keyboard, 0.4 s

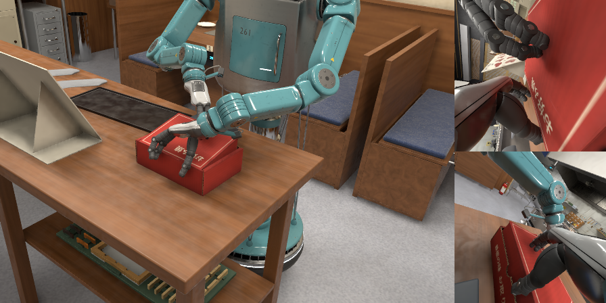R -36 528 1075, 7 98 -17, 14 -18 -97, 84, tips 13 0 125, 20 99 125, 3 99 125. L -117 561 933, -40 84 -36, 81 14 -57, 80, tips 16 1 125, 21 -94 125, 4 -94 125. Base. Camera 630, 3 48 87, 100 -6 0

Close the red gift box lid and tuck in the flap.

R> d17 f11 w19 i10 q4 j5 x10 thumb 5 -5 -1 index 0 0 -1 L> x1 thumb -6 1 -1
